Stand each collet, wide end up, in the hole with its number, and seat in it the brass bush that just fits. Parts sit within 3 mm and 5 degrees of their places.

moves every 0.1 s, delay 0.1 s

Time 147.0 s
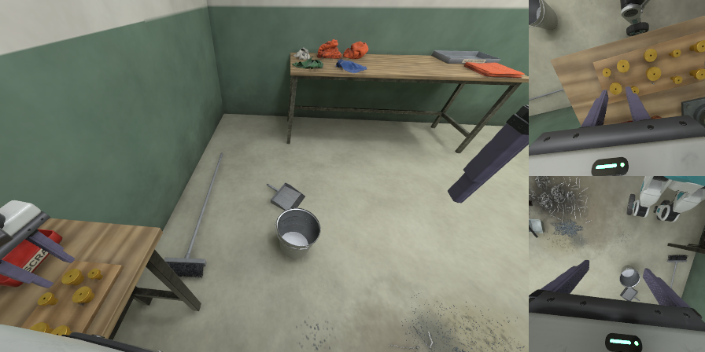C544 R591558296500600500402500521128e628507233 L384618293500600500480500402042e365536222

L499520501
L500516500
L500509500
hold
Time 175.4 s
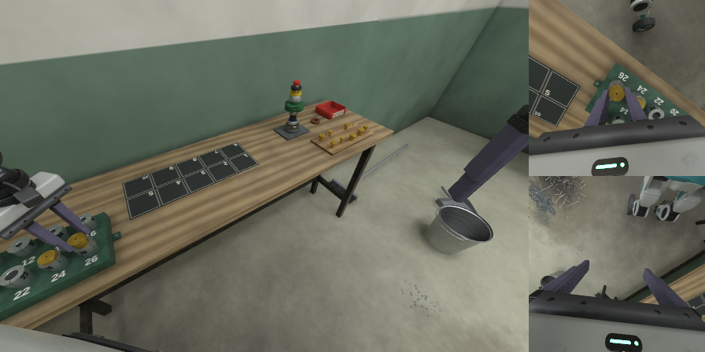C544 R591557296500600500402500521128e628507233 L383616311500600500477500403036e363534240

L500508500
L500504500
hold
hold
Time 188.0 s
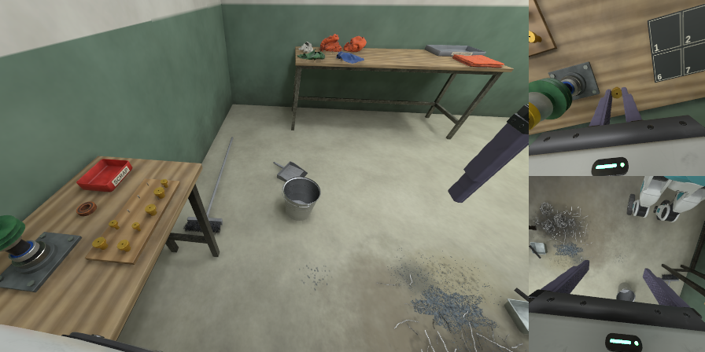C544 R591557296500600500402500521128e628507232 L335605271500600500479500402024e370534204

B475499526
R499499499 L499500498 B465499537
R499499499 B456498546
L499500498 B449498554
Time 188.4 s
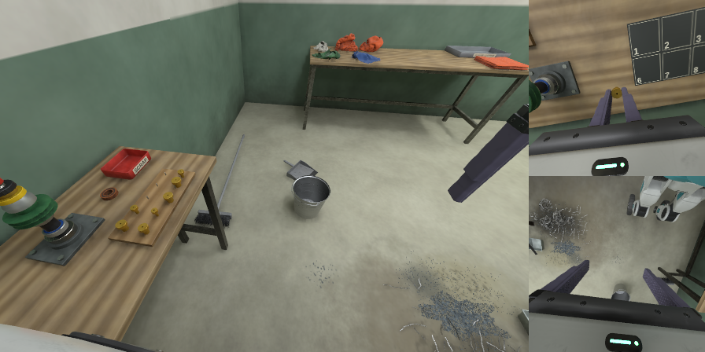C544 R591557296500600500402500521128e627507233 L335605271500600500479500402024e370534199

B443497561
B439496566
L500499499 B436496568
R500500500 B435496570
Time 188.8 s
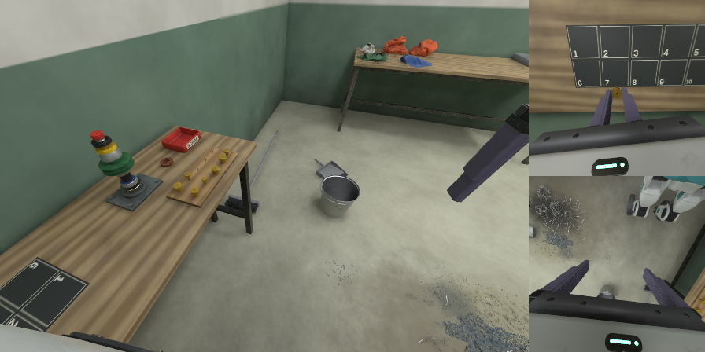C544 R591557296500600500402500521128e628507233 L335605271500600500479500402024e371535205

B435496570
B437496568
B440496564
B445496558
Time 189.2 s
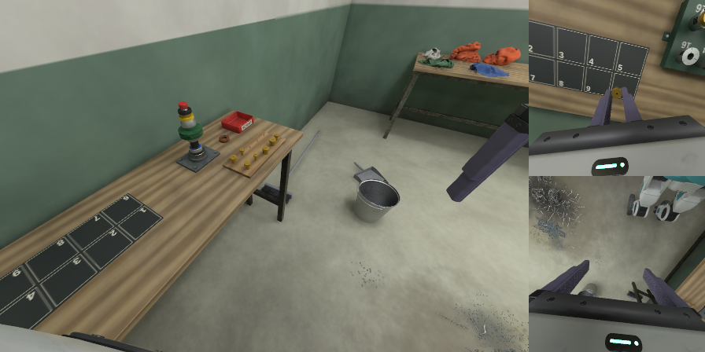C544 R591557296500600500402500521128e627507233 L335605271500600500479500402024e370535199

B452497551
B460498543
R501501501 B469499534
L501500502 B478500524
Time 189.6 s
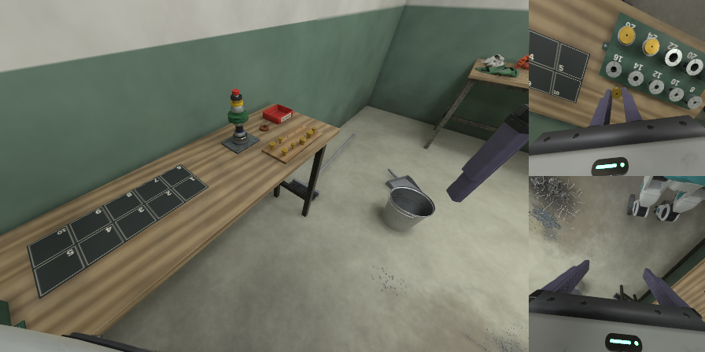C544 R591557296500600500402500521128e628507233 L335605271500600500479500402024e371535202

B488500513
R502501500 L501500503
hold
hold
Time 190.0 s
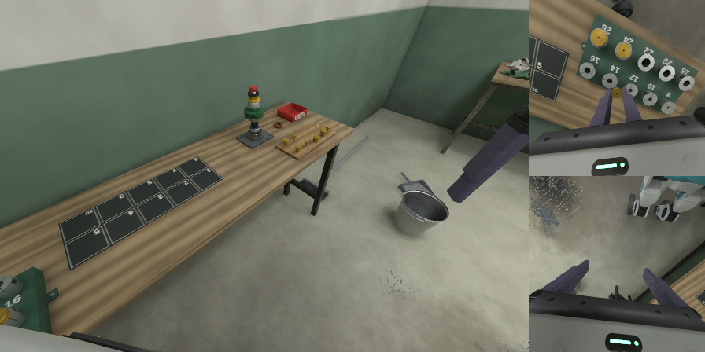C544 R591558296500600500402500521128e628508232 L335605271500600500479500402024e370535205

R499499500
hold
hold
hold
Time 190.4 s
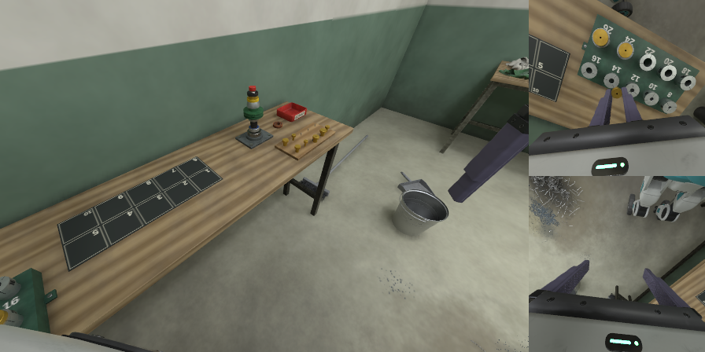C544 R591557296500600500402500521128e628507233 L335605271500600500479500402024e370535205

hold
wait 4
L506504503
L512507505
L512508505
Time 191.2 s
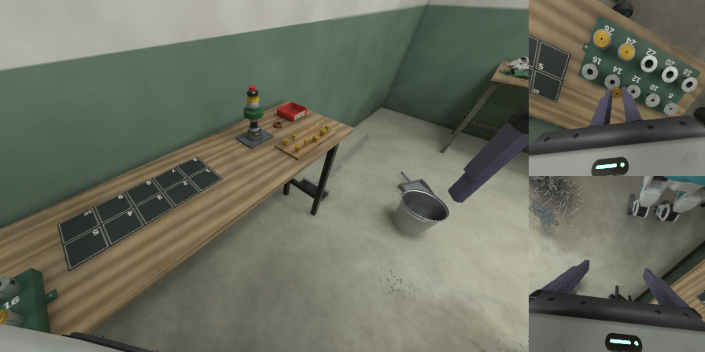C544 R591557296500600500402500521128e628507233 L338607273500600500479500402024e370535205

L508508504
L504509502
L501509501
L500508500
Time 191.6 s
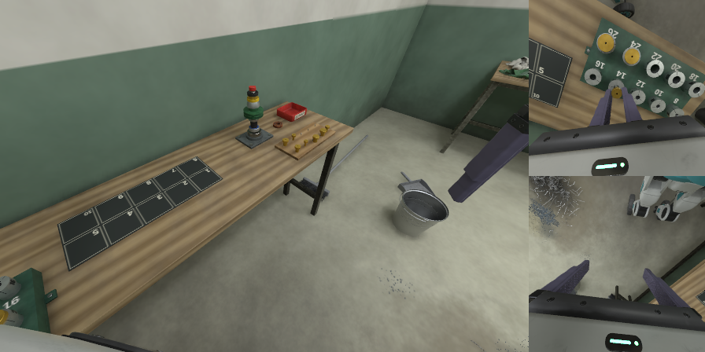C544 R591557296500600500402500521128e628507233 L340611274500600500479500402024e370535205

L500508500
L500511500
L500513500
L500511500
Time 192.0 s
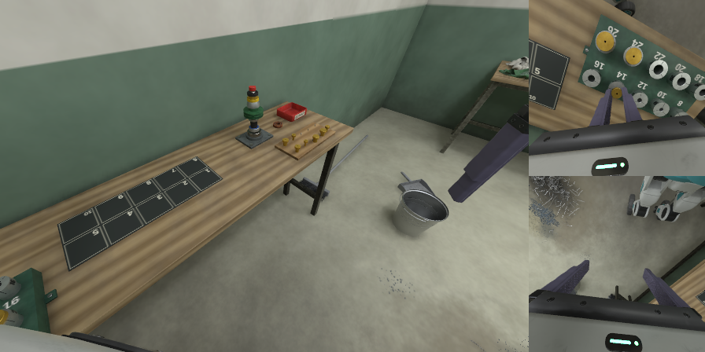C544 R591557296500600500402500521128e628507233 L340615274500600500479500402024e370536206

L500508500
L500504499
hold
hold
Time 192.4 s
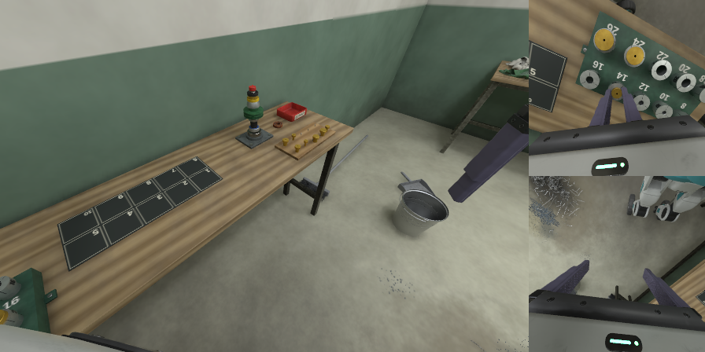C544 R591557296500600500402500521128e628507233 L340618274500600500479500402024e370536206

L500500500500500500510
hold
hold
hold
hold
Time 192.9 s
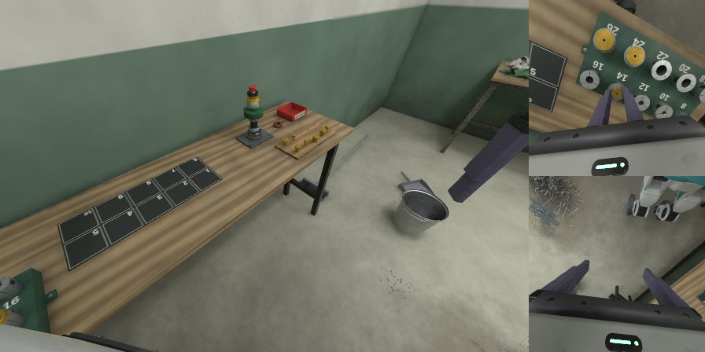C544 R591557296500600500402500521128e628507233 L340618274500600500479500402034e370536206

hold
L500495500
L500487500
L506484505e500499500
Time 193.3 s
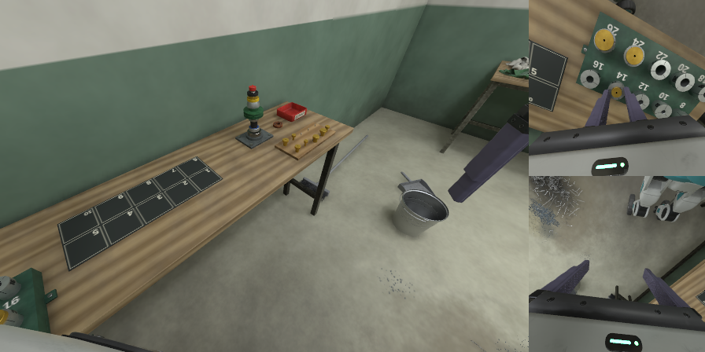C544 R591557296500600500402500521128e628507233 L340615274500600500479500402034e370536206

L515486513e498501505
L524490522500499500500e495500513
L533495530500498500500e493499518
L537499534500498500500e491500525
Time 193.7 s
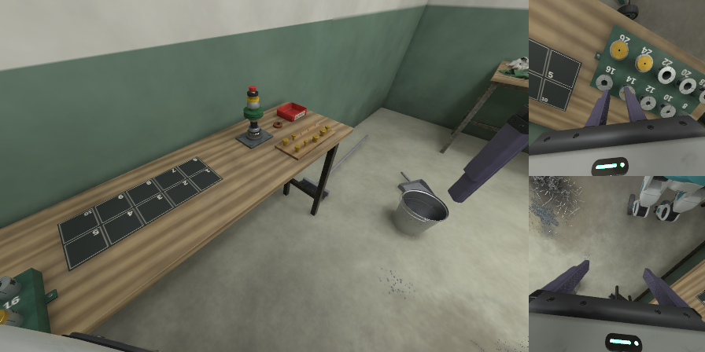C544 R591557296500600500402500521128e628507233 L352610285500600500481500402034e368535210

L538500535500498500500e491501528
L539500535e491502531
L539500535500498499500
L538500535500498499500
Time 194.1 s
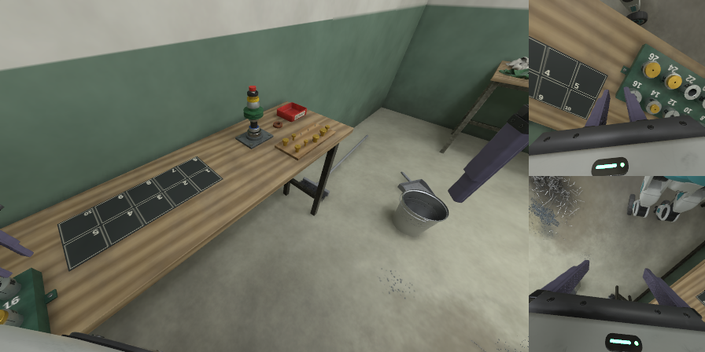C544 R591557296500600500402500521128e628507233 L370610301500600499484499401034e364536224

L538500535500498500500
L539500535
L539500535501498499500
L538500535501498499500
